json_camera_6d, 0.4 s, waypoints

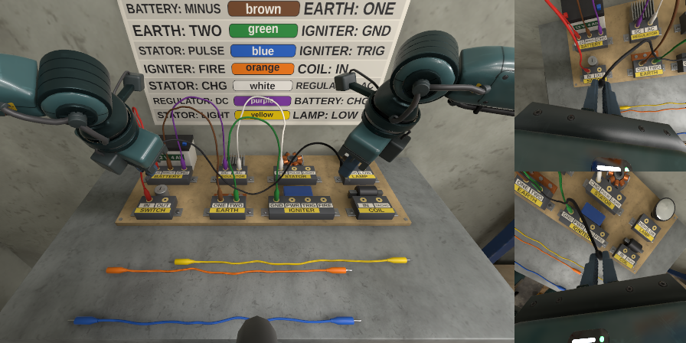R 170 -8 453, -9 52 85, 67 -60 44, 10. L -205 -8 452, -7 38 92, 92 38 -9, 10. Base. Head 0 40. Camera 468, 0 -76 -64
{"right": {"position": [0.170, -0.008, 0.453], "rotation": [-0.735, -0.608, 0.299, 0.672, -0.596, 0.440], "gripper": 0.010}, "left": {"position": [-0.205, -0.008, 0.452], "rotation": [0.387, -0.844, 0.371, 0.920, 0.383, -0.090], "gripper": 0.010}, "base": [0.000, 0.000, 0.000], "head": [-0.001, 0.701]}

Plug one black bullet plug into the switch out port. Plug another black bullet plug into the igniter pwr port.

{"right": {"position": [0.097, -0.017, 0.496], "rotation": [-0.519, -0.847, 0.118, 0.808, -0.440, 0.391], "gripper": 0.000}, "left": {"position": [-0.219, -0.014, 0.495], "rotation": [0.143, -0.971, 0.193, 0.990, 0.143, -0.014], "gripper": 0.000}, "base": [0.000, 0.000, 0.000], "head": [-0.001, 0.700]}
